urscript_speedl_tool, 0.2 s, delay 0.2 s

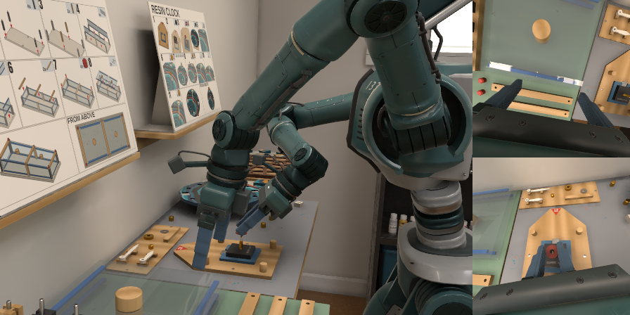R 23 404 1064, -69 72 2, 3 0 100, 23. L -36 341 801, -19 98 6, 24 -1 97, 110. Base. Camera 482, 1 22 97, 100 -2 0

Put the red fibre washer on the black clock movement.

speedl(in_tool([-0.016, 0.001, 0.015, 0.00, 0.00, 0.00]), a=5) # right
rq_move(209) # right
speedl(in_tool([0.000, 0.000, 0.000, 0.00, 0.00, 0.00]), a=5) # left
rq_move(0) # left
set_base([0.000, 0.000, 0.00])
